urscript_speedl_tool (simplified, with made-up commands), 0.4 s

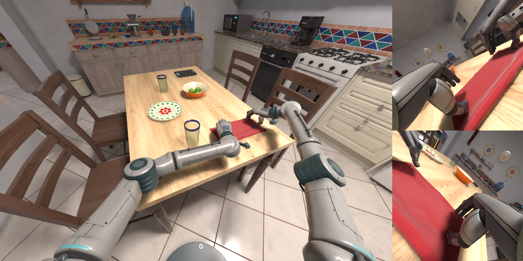R 341 517 628, -16 96 21, -60 -27 76, 49, tips 15 16 122, 21 80 123, 4 80 123, -13 80 120, -27 82 106. L 160 509 539, 3 82 58, -3 58 -82, 47, tips 15 -17 122, 21 -80 123, 3 -80 123, -13 -81 120, -28 -82 106. Camera 540, 0 69 73, 100 0 0

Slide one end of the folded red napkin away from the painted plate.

right: speedl(in_tool([0.028, -0.038, -0.010, 0.01, -0.02, 0.08]), a=5)
right: rq_move(116)
right: set_thumb([0.002, -0.003, 0.003])
right: set_index([0.000, 0.000, 0.000])
right: set_middle([0.000, 0.000, 0.000])
right: set_ring([0.000, 0.000, 0.000])
right: set_little([0.000, 0.000, 0.000])
left: speedl(in_tool([-0.022, -0.011, 0.006, 0.00, 0.00, 0.03]), a=5)
left: rq_move(90)
left: set_thumb([0.001, 0.003, 0.001])
left: set_index([0.000, 0.000, 0.000])
left: set_middle([0.000, 0.000, 0.000])
left: set_ring([0.000, 0.000, 0.000])
left: set_little([0.000, 0.000, 0.000])
